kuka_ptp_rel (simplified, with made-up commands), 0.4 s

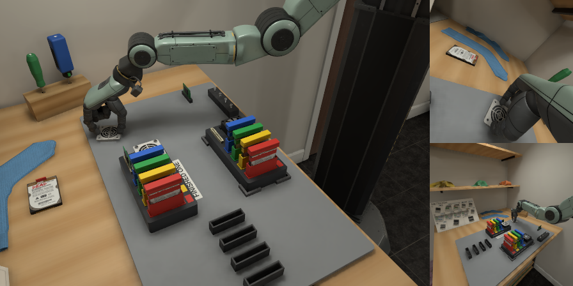R joints 42 38 54 -4 -55 6, 646 -491 36, 1 -1 -100, 69 -73 1, 26, tips 20 25 148, 20 87 150, 8 52 78, -13 50 70. Torso joints 721. Base. Camera 1049 238 649, -58 -48 -65, -64 77 0

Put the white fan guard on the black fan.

PTP_REL {A1 -0.20, A2 -3.50, A3 8.84, A4 0.78, A5 -5.23, A6 -1.31}
GRIP(11.2)
SET_thumb({thumb_x -0.8, thumb_y -1.1, thumb_z -0.1})
SET_middle({middle_x 0.0, middle_y 1.0, middle_z -1.5})
SET_ring({ring_x 0.0, ring_y 0.6, ring_z -1.0})
